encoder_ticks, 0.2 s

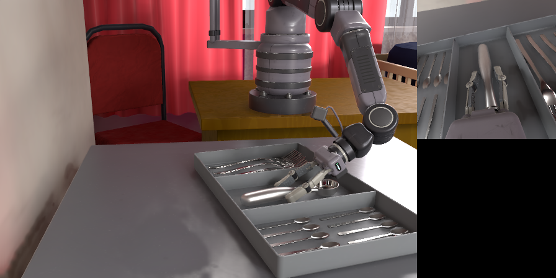R joints -28 94 44 110 -63 126, 592 131 24, 47 -70 -54, -79 -60 8, 31. Camera 1304 245 336, -90 -33 -29, -35 94 -1
1725,3120,2545,3298,1335,3477,31

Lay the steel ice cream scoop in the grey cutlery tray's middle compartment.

1725,3120,2545,3298,1334,3478,40
